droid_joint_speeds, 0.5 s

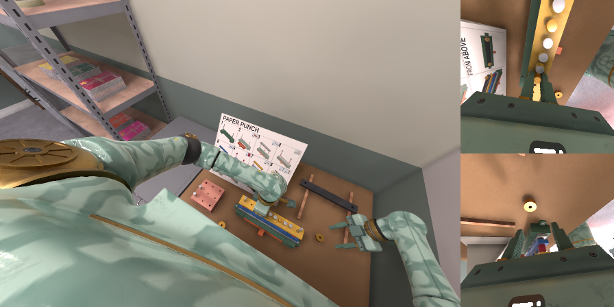R joints 27 22 -24 54 92 -108 -84, 399 -251 111, -25 43 -87, -87 -50 0, 55. L joints 50 17 -95 89 77 -89 15, 330 45 137, -1 1 -100, -100 -1 1, 14. Torso joints 619. Base. Camera 77 40 789, 53 33 -78, 53 -85 0

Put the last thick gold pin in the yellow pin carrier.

[0.00, 0.00, 0.00, 0.00, 0.00, 0.00, 0.00, 0.50, 0.00, 0.00, 0.00, 0.00, 0.00, 0.00, 0.00, 0.73, 0.000, 0.000, 0.000, 0.000]
